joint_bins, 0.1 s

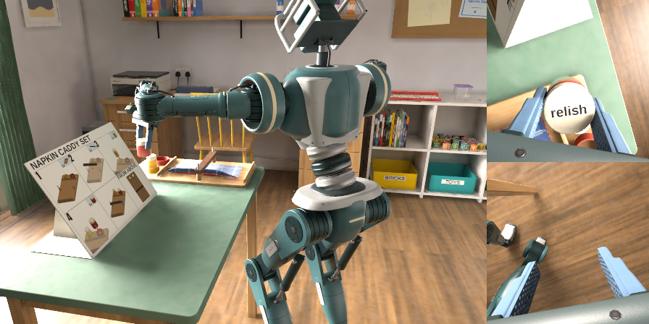R joints 96 52 -96 117 -88 87 26, 403 -201 153, 0 0 -100, 63 -78 0, 70. L joints 87 65 -87 82 78 -97 125, 480 473 152, -6 20 -98, 95 31 1, 50. Torso joints 344. Base. Camera -971 804 611, 83 -43 -35, -47 -88 -1

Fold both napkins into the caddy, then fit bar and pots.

128 128 128 128 128 128 128 163 129 114 129 118 126 129 114 94 128 128 128 128
